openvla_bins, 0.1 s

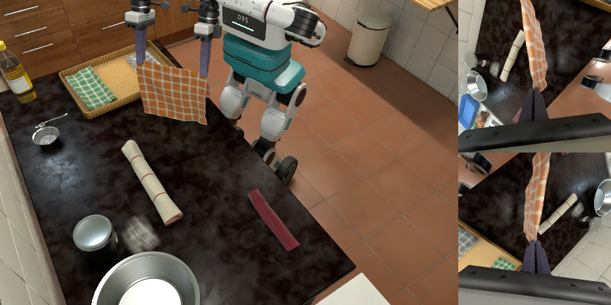R -311 -326 1352, -11 87 48, -27 44 -86, 2. L -85 -273 1306, -11 87 48, 26 -44 86, 2. Base. Camera 1897, 0 -64 -77

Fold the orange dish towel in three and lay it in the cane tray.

128 128 128 128 128 128 2 127 128 128 128 128 128 3 128 128 120
